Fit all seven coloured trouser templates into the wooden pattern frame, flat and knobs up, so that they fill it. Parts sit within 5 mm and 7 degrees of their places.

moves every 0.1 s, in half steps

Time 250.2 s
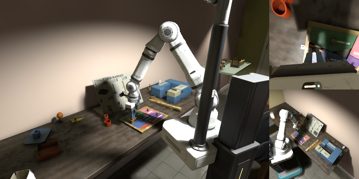C520 R499640490500600499546500589013e545501475

hold
hold
R498508500
R498514500
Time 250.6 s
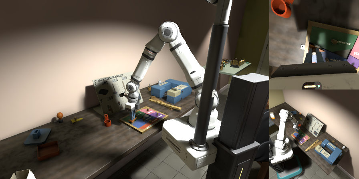C520 R499641490500600499546500589013e544501475

R498518500
R500514500
R500512500
R500510500
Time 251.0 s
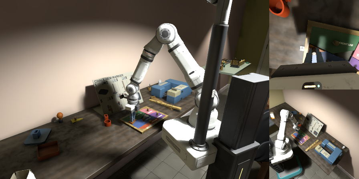C520 R499643490500600499546500589013e542503476

R500510500
R500510500
R500508500
hold
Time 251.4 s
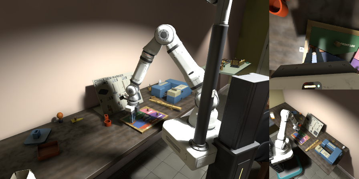C520 R499646490500600499546500589013e540504476

R500502498
R500500498500500500517
hold
R500502500
